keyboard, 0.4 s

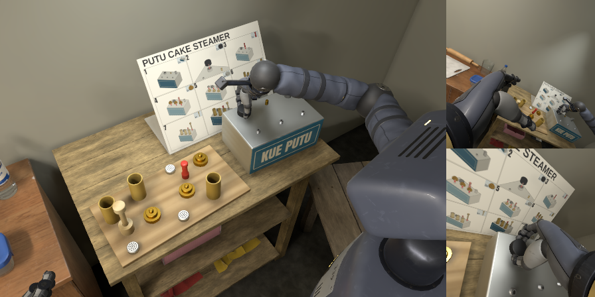R 74 718 796, -1 100 0, -16 0 99, 35, tips 15 21 124, 24 70 125, 6 71 125, -10 42 56, -22 41 51. L -161 459 148, 37 32 87, 89 15 -43, 96, tips 15 12 123, 21 -106 124, 4 -106 125, -13 -107 122, -28 -104 102. Camera 859, 1 75 66, 100 -2 0

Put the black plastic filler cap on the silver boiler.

R> a1 r1 e28 x15
